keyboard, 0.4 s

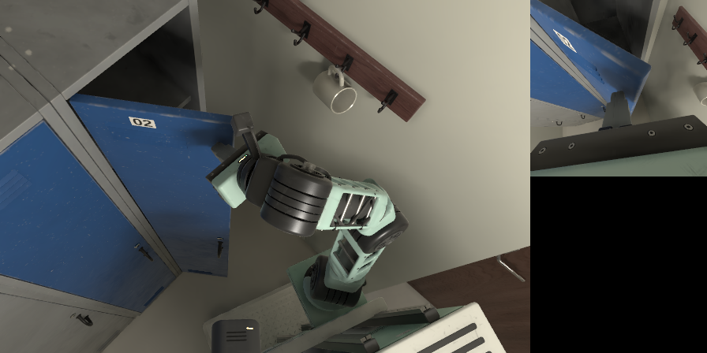R -16 681 286, -44 70 57, 73 -8 68, 0. Camera 2594, 8 94 34, 100 -8 0

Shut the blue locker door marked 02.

> a3 w62 q1
